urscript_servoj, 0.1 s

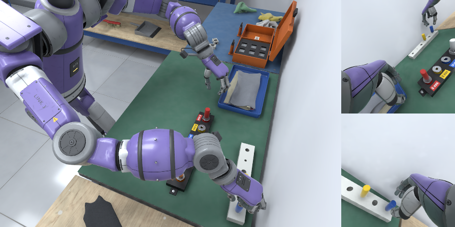R joints 90 26 -59 57 41 -55 30, 723 -195 98, 7 0 -100, 100 0 7, 34, tips 15 22 124, 24 71 125, 7 72 126, -10 40 66. L joints 75 61 -60 115 44 -59 42, 527 211 111, 7 -2 -100, -97 23 -7, 35, tips 15 -22 124, 24 -72 125, 6 -72 125, -10 -40 66. Torso joints 437. Base. Camera 648 -516 731, -27 63 -73, 92 40 0
servoj([1.5632, 0.4528, -1.0345, 1.0004, 0.7243, -0.9678, 0.5218]) # right
rq_move(163) # right
set_thumb([0.015, 0.022, 0.124]) # right
set_index([0.024, 0.071, 0.125]) # right
set_middle([0.007, 0.072, 0.126]) # right
set_ring([-0.010, 0.040, 0.066]) # right
servoj([1.3100, 1.0604, -1.0548, 2.0065, 0.7698, -1.0327, 0.7387]) # left
rq_move(162) # left
set_thumb([0.015, -0.022, 0.124]) # left
set_index([0.024, -0.072, 0.125]) # left
set_middle([0.006, -0.072, 0.125]) # left
set_ring([-0.010, -0.040, 0.066]) # left
set_torso([0.437])
set_base([0.000, 0.000, 0.0000])

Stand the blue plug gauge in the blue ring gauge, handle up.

rq_move(164) # right
set_middle([0.007, 0.071, 0.126]) # right
servoj([1.2931, 1.0990, -1.0538, 1.9832, 0.8013, -0.9715, 0.6911]) # left
set_index([0.024, -0.071, 0.125]) # left
set_middle([0.006, -0.071, 0.125]) # left
set_ring([-0.010, -0.041, 0.066]) # left
